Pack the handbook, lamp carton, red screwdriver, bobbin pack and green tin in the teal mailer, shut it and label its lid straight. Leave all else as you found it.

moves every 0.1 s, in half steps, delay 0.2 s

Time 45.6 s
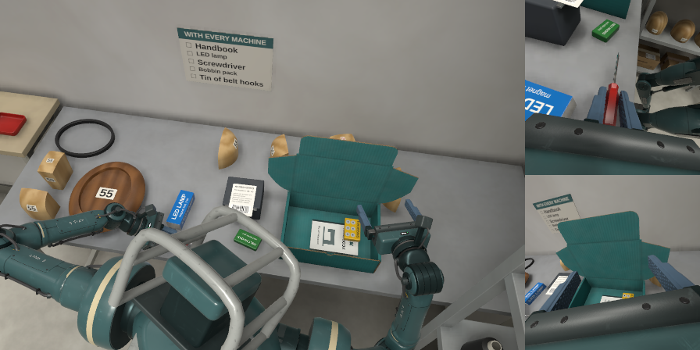C554 R578706379487527595599500513110e585763304 L446777387581558491488500401021e354707347

L590450500
L598454502498500500500e532556554
L598456502498500502500e542550565
L598458500
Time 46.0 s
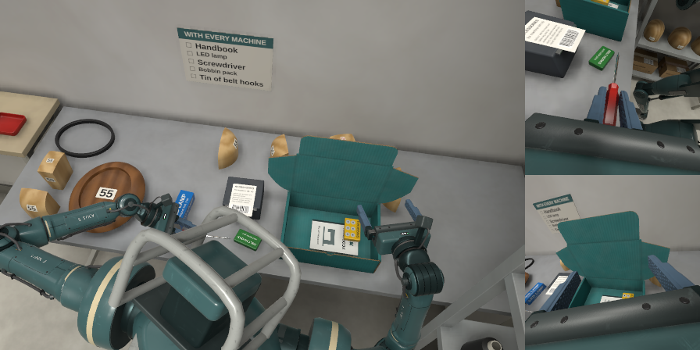C554 R578706379487527595599500513110e585763304 L461766388580559490487501401021e356713352

L598460500498500502500
L600464501498500504500
L602470501500500504500
L604478499500500504500
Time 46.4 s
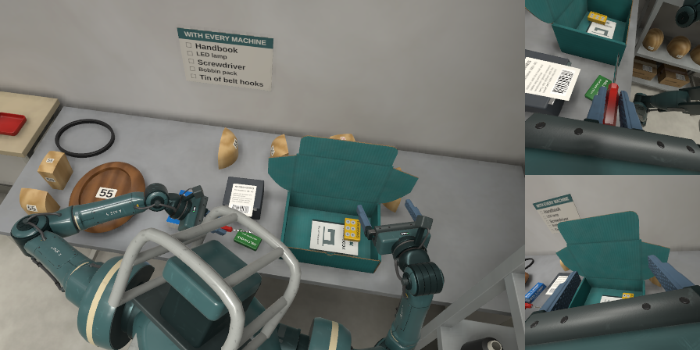C554 R578706379487527595599500513110e585763304 L482756388579560489486500401021e368724367

L604486501500500504500
L604498501500502504500
L606506501500502504500
L606510499500500506500e609504539
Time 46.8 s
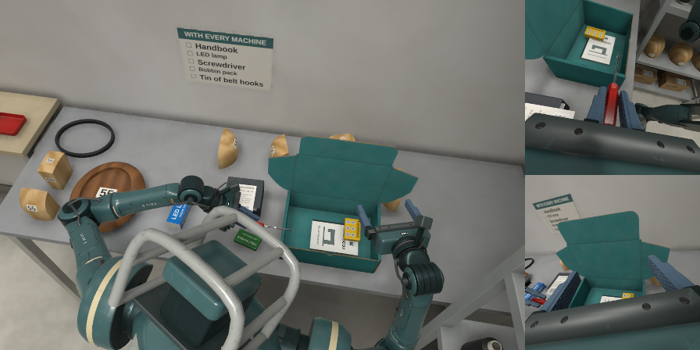C554 R578706379487527595599500513110e585763304 L505751388577563489486500401021e389730383

L604512499500500506500e610498531
L604512501500502506500
L604510501500502506500
L604508499500502504500
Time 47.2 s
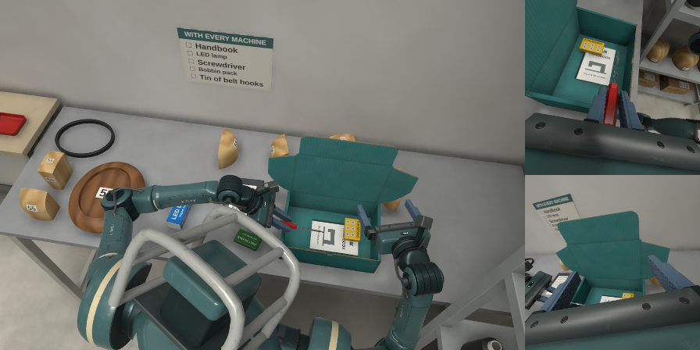C554 R578706379488527595599500513110e585763304 L531753388573567488484500401021e419732393

L600508499500500504500
L582506501500500504500
L560504502
L530502502
